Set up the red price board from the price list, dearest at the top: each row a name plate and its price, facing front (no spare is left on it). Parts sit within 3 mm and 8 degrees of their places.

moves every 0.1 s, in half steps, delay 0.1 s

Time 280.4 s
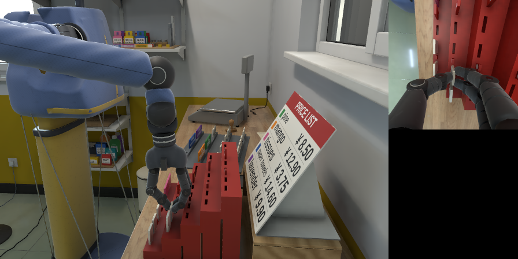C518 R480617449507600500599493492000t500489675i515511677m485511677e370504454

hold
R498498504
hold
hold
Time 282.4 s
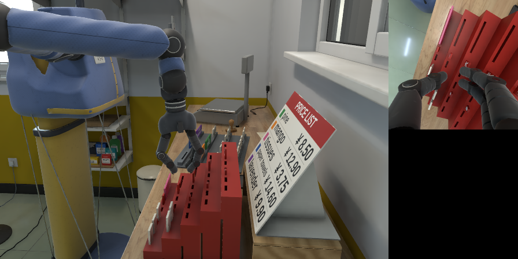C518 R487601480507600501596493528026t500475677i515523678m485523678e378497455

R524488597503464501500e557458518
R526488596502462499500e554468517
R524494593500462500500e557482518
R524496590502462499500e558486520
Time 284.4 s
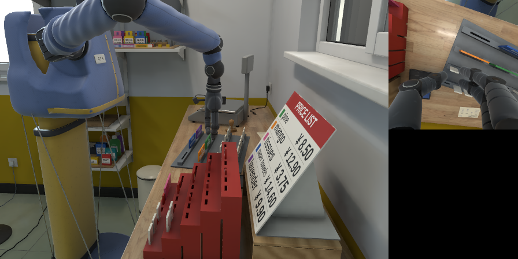C518 R517605573498600507488493599026t500475677i515524678m485523678e449481493

R523506584501464497500e555514556
R522506586499462498500e556518557
R523506588500462500500e559514565
R523506588500464500500e554504570
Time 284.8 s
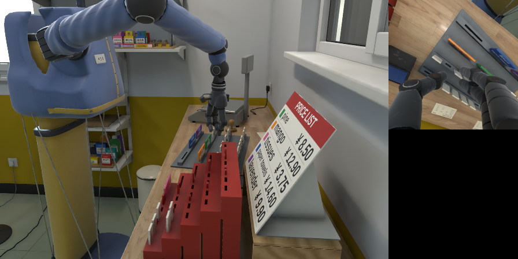C518 R522607591497600506461493592026t500475677i515524678m485523678e462482507

R524508590502464499500e552502574
R524508590502462499500
R525508592501462497500
R525510594499464498500
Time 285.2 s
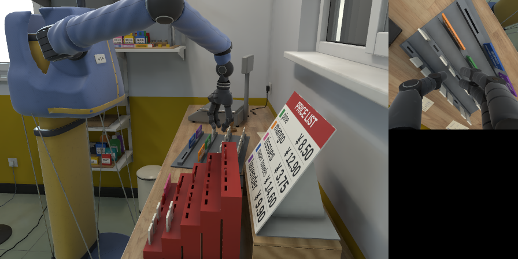C518 R529609612495600505434492575026t500475677i515524678m485523678e477482528

R526510596500464500500e546502596
R528510600500462500500
R529510601501462497500
R528512604501464497500
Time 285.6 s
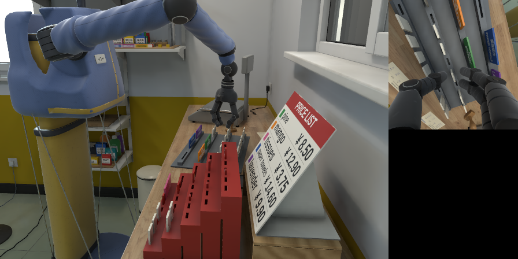C518 R534612630493600504418492556026t500475677i515524678m485523678e484482545

R528516604500466500500e534512610
R528518604500468500500e529512615
R528516600501472497500e523514607
R523516591501478497500
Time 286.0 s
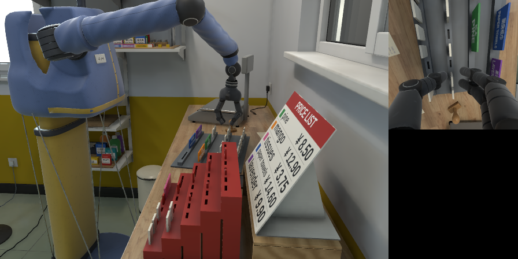C518 R541615652492600502406492533026t500475677i515524678m485523678e491484569

R520516574501488497500
R515516558
R509516536
R502516520
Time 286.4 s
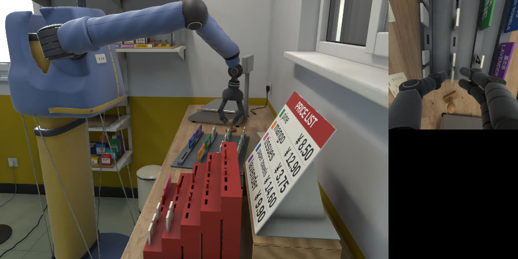C518 R546619669492600501403492523026t500475677i515524678m485523678e494488586

R500512507
R498506501
R498502501
hold
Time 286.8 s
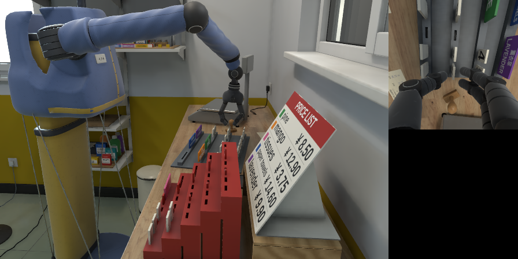C518 R546623671493600501403493523026t500475677i515524678m485523678e495490589

hold
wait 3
R497498499
R496498498
hold
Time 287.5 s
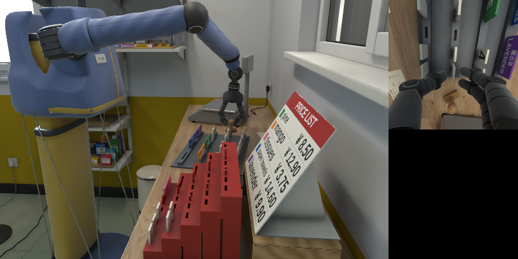C518 R546623671493600502403493523026t500475677i515524678m485523678e495491588

hold
hold
R498508504t500506500i500495500m500496500
R496518505
R493526504t500506500i500495500m500496500
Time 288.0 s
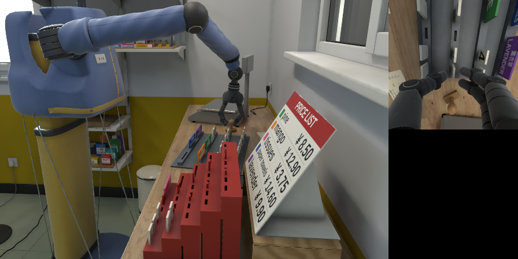C518 R546624671493600502403493523024t500476677i515523678m485523678e495491588

R495524503t500506500i500495500m500496500
R497518502t500505500i500495500m500496500
R498510501t500506500i500495500m500496500
Rt500506500i500495500m500496500
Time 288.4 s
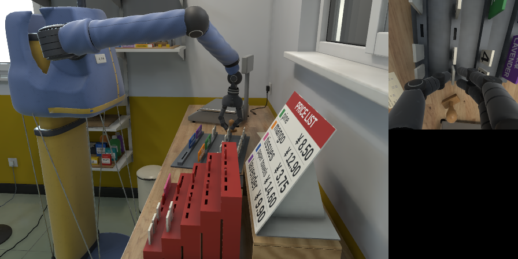C518 R546629671493600501403493523010t500484677i515516678m485518678e495495589

Rt500506500i500495500m500496500
Rt500500499i500499500m500496501
Rt500502499i500498499m500499500
Rt500512494i500491496m500493497
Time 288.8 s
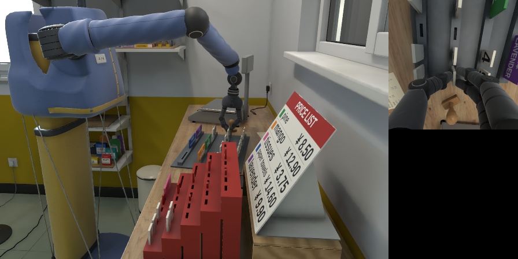C518 R546630671493600502403493523004t500487677i515513679m485514679e495495589

Rt500522489i500484493m500487493
R499496503t500528485i500479490m500481491
R499492503t500526486
R497484502
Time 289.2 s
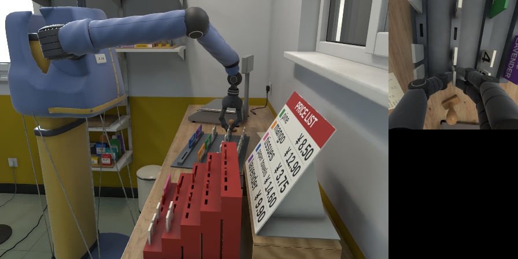C518 R546630671493600502403493523000t500490676i515512678m485513677e495495589

R496476500
R498464501
R497454499e496472500
R496440493500502500500e493462492
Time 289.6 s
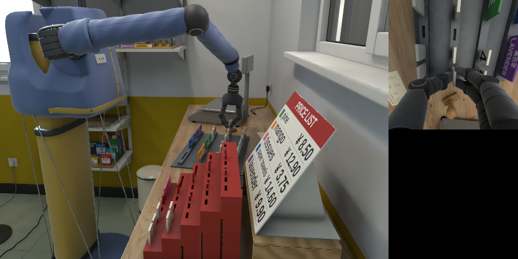C518 R546625671493600502403493523000t500491676i515512678m485513677e495492588

R492430482500508500500e490458475
R483432454499516503500
R474444427499524503500
R469464407500532500500
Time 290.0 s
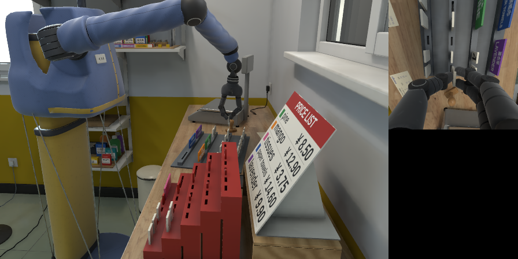C518 R544611666493600502405493529000t500491676i515512678m485513677e492482581

R468482401500536500500
R467496403501536502500e478504397
R468500410499536503500e475510401
R469498414499536503500e473514405
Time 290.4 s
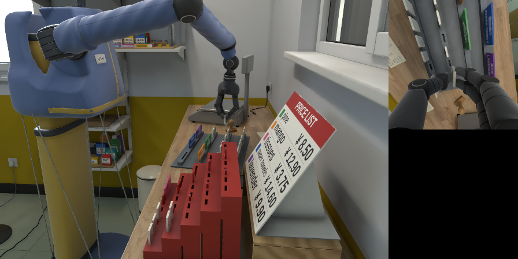C518 R537607646494600504415493552000t500491676i515512678m485513677e488480557

R470500416498536501500e469514407
R471498418498536501500e467510415
R473498418498538501500e465508419
R473496421501538502500
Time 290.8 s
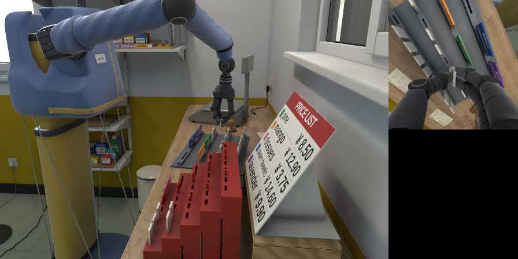C518 R531607627496600505432493573000t500491676i515512678m485513677e481482536

R474494423501536502500
R474496423498536501500
R473494425498536501500e456508428
R474494427498536501500e454502432
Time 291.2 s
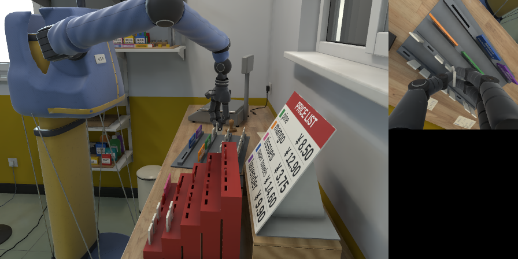C518 R526607609497600507455493589000t500491676i515512678m485513677e471484519

R474492427498536501500
R475494429498536501500t500524487m500481491
R475492429500536500500
R477492428500538500500
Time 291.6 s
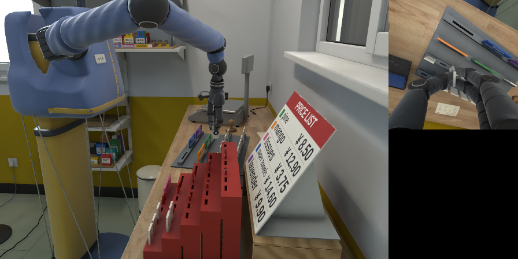C518 R520606590499600507485493599000t500490676i515512678m485513677e458486500

R475492429499538503500e445506442
R475492429499536503500e446504446
R476490431498536501500e444506447
R475490429498536501500e438504446
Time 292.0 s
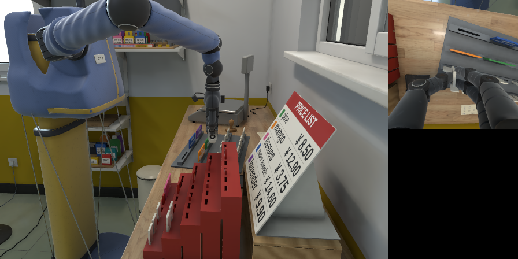C518 R515605576500600508509492599000t500490676i515512678m485513677e449486491

R475490429500536500500e439508450
R475490429500536500500e437510451
R475492429498536501500e439510454
R477492428498536501500e438510457
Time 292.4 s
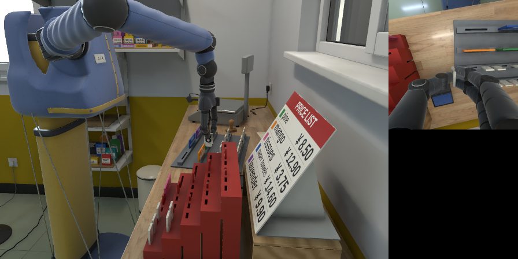C518 R509603558503600508539492592000t500490676i515512678m485513677e432488478

R477490428498538501500e438506460
R475488429498538501500
R474486427498536501500e437494467
R473488425498536501500e437484472
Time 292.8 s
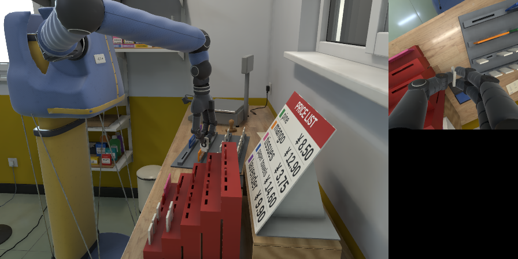C518 R505601543504600506561493579000t500490676i515512678m485513677e422489471

R475490424498536501500e437492472
R475490424499536498500e436502473
R474490423499536498500
R473492421498538501500
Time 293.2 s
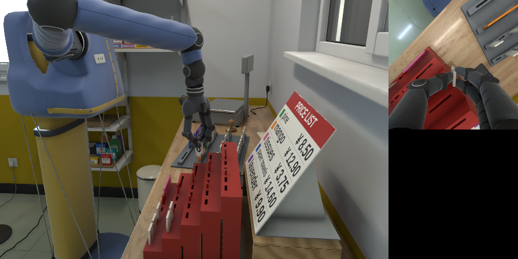C518 R500600526506600505580492560000t500490676i515512678m485513677e407487465

R473496418498538501500
R474498416498536501500e439516478
R471498415498536501500e437516479
R472500412498536501500e441518481
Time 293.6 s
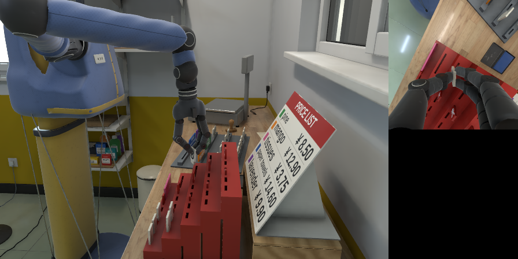C518 R494599507506600503593493535000t500490676i515512678m485513677e394490460

R470504409498536501500e442520483
R468508405497536499500e440526484
R467512403497536499500e444526486
R470518409498528501500e452524489
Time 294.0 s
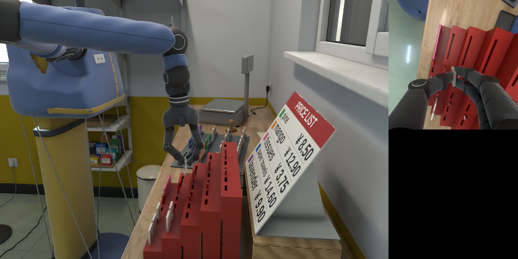C518 R488601487507600501599493508000t500490676i515512678m485513677e380494456

R473522418498520501500i500479490m500480490e463522492
R480526438e474518494
R486530455497504499500e482514497
R491528477
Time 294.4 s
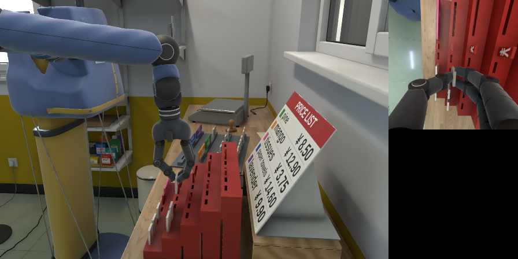C518 R482606469507600500600493493000t500490676i515512678m485513677e372499454

R496520493
R498512501
R498506504
hold
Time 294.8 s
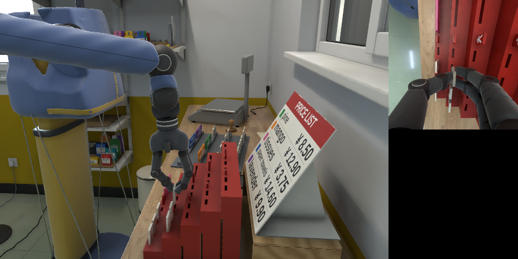C518 R481612465507600499599493492000t500490676i515512678m485513677e371500454

hold
R499496503
hold
hold
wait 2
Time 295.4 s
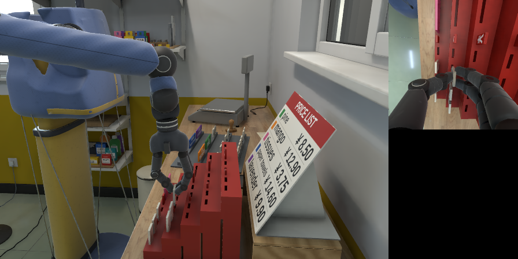C518 R481612465507600499599493492000t500490676i515512678m485513677e371501454

R499496505
R499496505502500499500
hold
hold
R498498504
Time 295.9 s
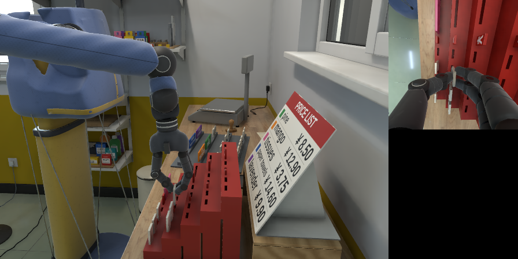C518 R481612465507600500599493492000t500490676i515512678m485513677e371501454

R497502506501502497500t500523488
R497504506501504497500
R496506505
R498508504
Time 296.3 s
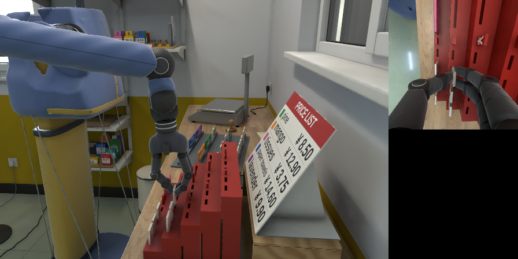C518 R481613466508600500599492491000t500490676i515512678m485513677e370501454

R499510503
R499508503
R498506504
R498506504501500497500
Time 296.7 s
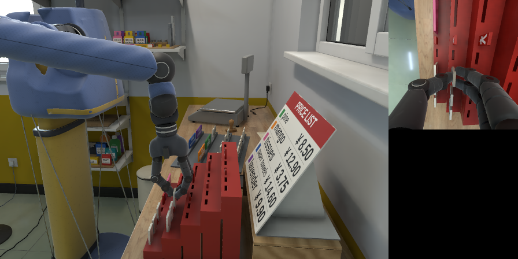C518 R481616466508600500599492490000t500490676i515512678m485513677e370502454

R498506504
R498506504
R500504504
R500502504
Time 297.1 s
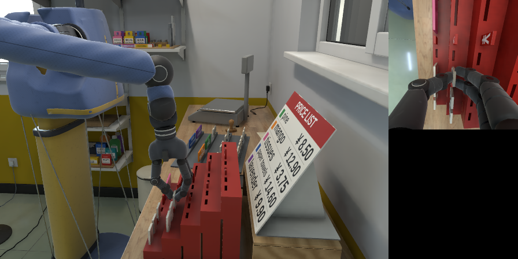C518 R481618466509600501599491490000t500490676i515512678m485512677e369503454

hold
hold
Rt500514494i500487495m500488495
R498498504t500502499i500498499m500498499
R498496504t500499500i500501500m500501500
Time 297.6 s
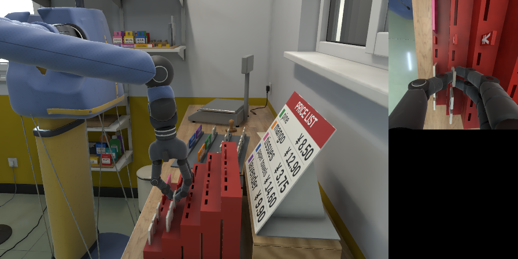C518 R481618466509600500599491490000t500490676i515513678m485513677e370503454

R498494504t500498500i500502500m500502500
R499488503t500497500i500503500m500503500
R499478503t500492500i500506500m500506500
R499462505500498500500t500487500i500510500m500511501
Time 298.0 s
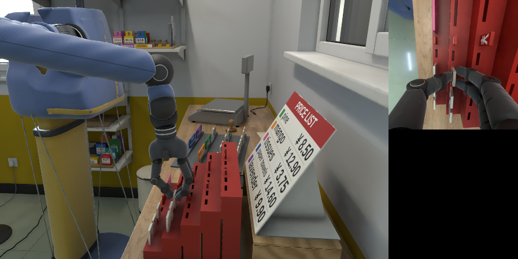C518 R481617466509600501599491490007t500487677i515516678m485516677e369503454

R499450514500496500500t500490500i500507500m500507501
R501446538498486501500e511480503
R507452563498476501500e521476504
R510462577499468503500e528478505
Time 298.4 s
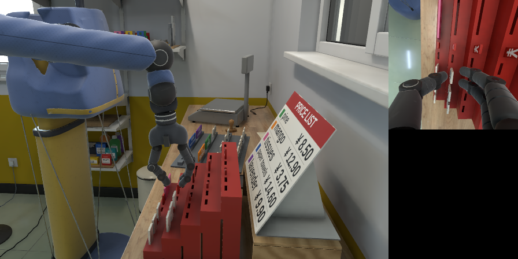C518 R481607471509600501600491498026t500475677i515523678m485524678e369501454

R509474580501464502500e528486505
R508482578501464502500e531488505
R508486574500464500500e528488505
R510488573500462500500
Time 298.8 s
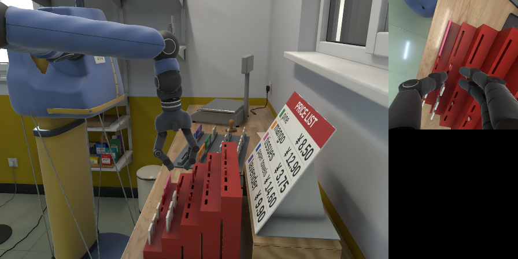C518 R483603488508600503597492524026t500475677i515523678m485524678e375496455

R510490573501462502500
R511494570501464502500
R511496567502464499500
R510498566502464499500e533488509
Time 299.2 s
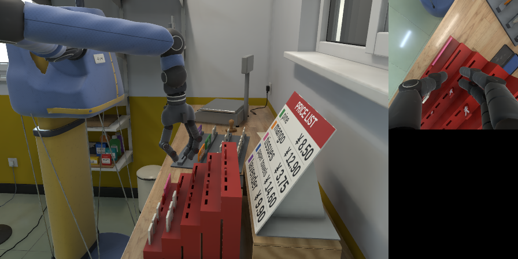C518 R486601503507600505586492550026t500475677i515523678m485524678e383493457

R509498564500464500500
R512498565500464500500
R512502565500464500500
R513502562500464500500
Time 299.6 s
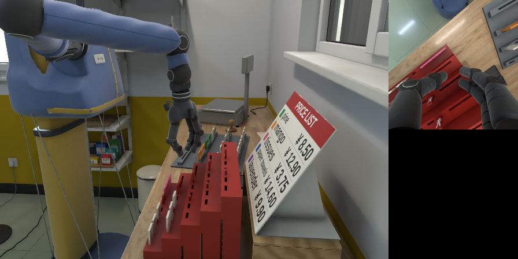C518 R489602516505600506570492571026t500475677i515523678m485524678e393490459

R512502560500464500500e544488516
R512502560500462500500
R512502560500464500500
R512504560500464500500
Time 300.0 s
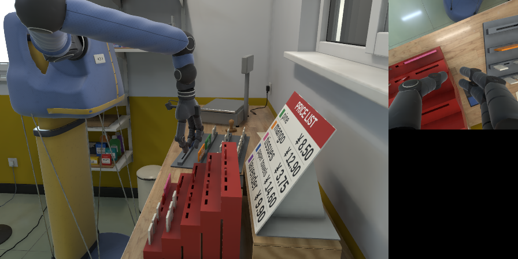C518 R492603529503600507547493588026t500475677i515523678m485524678e404488464

R511504558500464500500
R511504558502464499500e545492522
R512504560502464499500
R512502560500464500500
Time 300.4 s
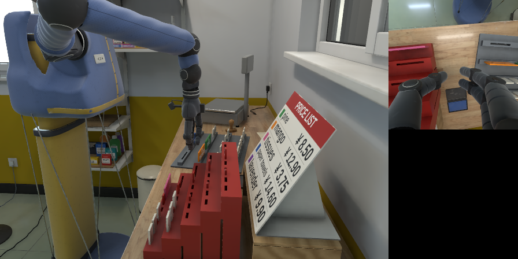C518 R495604541501600508521492597026t500475677i515523678m485524678e415486468

R512504560500464500500
R512504560500464500500
R511504558500462500500e548494530
R511502558500462500500e550492534
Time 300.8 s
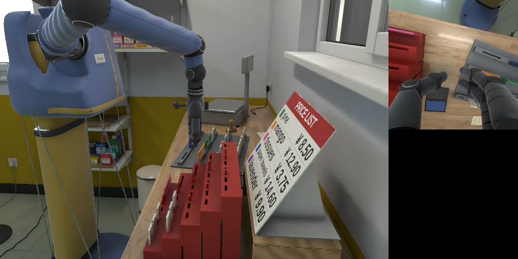C518 R498606554499600507494493600026t500475677i515523678m485524678e426484475

R512502560502464499500e547496533
R511504563502464499500
R510504561500464500500
R510502561500464500500
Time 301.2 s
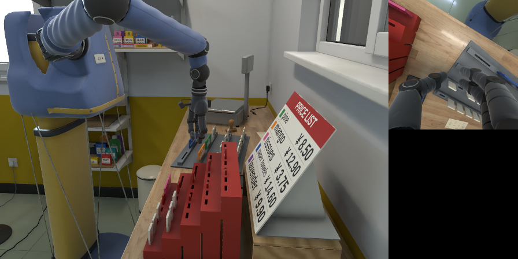C518 R501607567497600507466492594026t500475677i515523678m485524678e438482483

R511504563499464498500
R512504565499464498500e548494544
R512504565500464500500e548492546
R510504566502464499500e546496547
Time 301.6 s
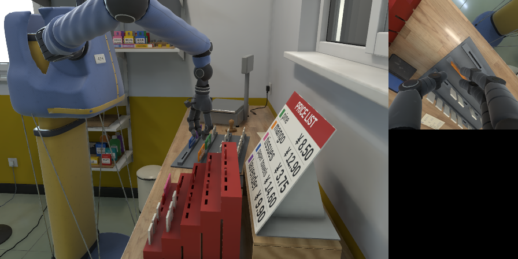C518 R504609580495600505442493581026t500475677i515523678m485524678e449481493

R511504567502464499500
R512504569500464500500
R512506569500464500500
R512506572500464500500
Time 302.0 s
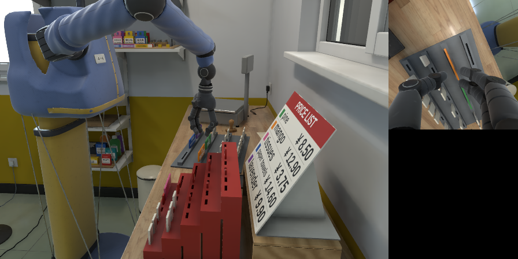C518 R507610594494600504422493562026t500475677i515523678m485524678e460480505

R513506574501464497500e545498562
R515508577501464497500e546498568
R514512580500464500500e546504568
R513516583500468500500e547512572
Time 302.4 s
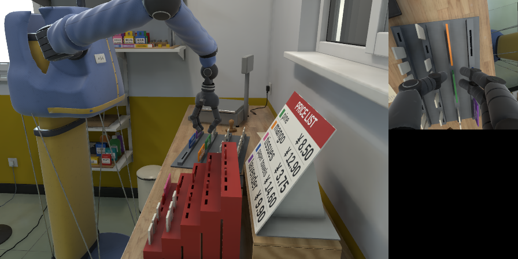C518 R510612610493600502408493539026t500475677i515523678m485524678e471479519

R514520580502472499500e541516567
R511526567501484497500e534522554
R507530549e527528542
R504528528e517524525
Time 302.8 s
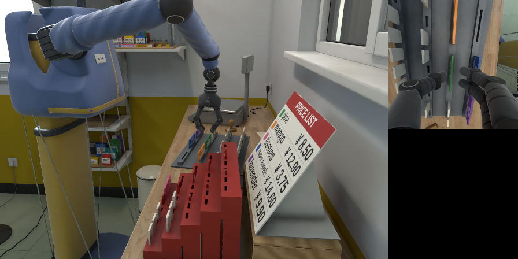C518 R513618625493600501403493523026t500475677i515523678m485524678e480482535

R501522513e508522507
R499514505
R498508504
R498502504500500500500
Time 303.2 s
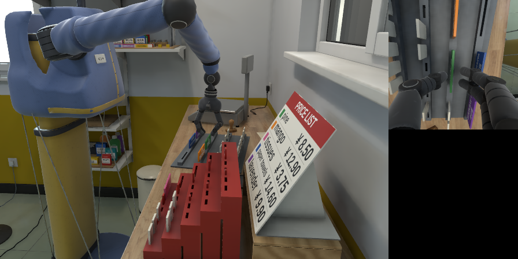C518 R514623628494600501403493523026t500475677i515523678m485524678e482486538

hold
hold
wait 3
R498498501
hold
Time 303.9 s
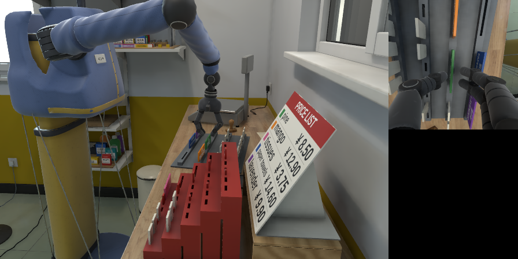C518 R514623628493600502403493523026t500475677i515523678m485524678e483486539

hold
hold
R501510502t500505500i500495500m500495500
R503520501
